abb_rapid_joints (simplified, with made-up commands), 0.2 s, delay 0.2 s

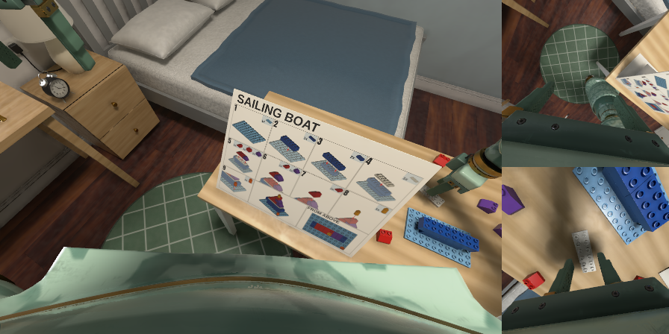R joints 68 84 -87 94 104 -73 -4, 384 -525 47, -1 0 -100, -60 80 1, 45. L joints 135 66 -102 112 158 -130 94, 420 328 380, 0 -1 -100, 0 -100 1, 110. Torso joints 282. Base. Camera 153 3 564, 46 2 -89, 5 -100 0
T_ROB_R: MoveAbsJ [67.9,83.9,-87.3,94.4,104.4,-73.2,-4.5], v10, fine, tool0;
T_ROB_R: g_MoveTo 44.7;
T_ROB_L: MoveAbsJ [135.0,65.6,-102.0,111.8,158.1,-129.6,93.9], v10, fine, tool0;
T_ROB_L: g_MoveTo 110.0;
Set_torso [282.3];
Set_base [0.0,0.0,0.0];

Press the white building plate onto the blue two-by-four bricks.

T_ROB_R: MoveAbsJ [65.7,81.9,-88.1,91.9,102.7,-69.5,-5.9], v100, fine, tool0;
Set_base [0.0,0.1,0.0];
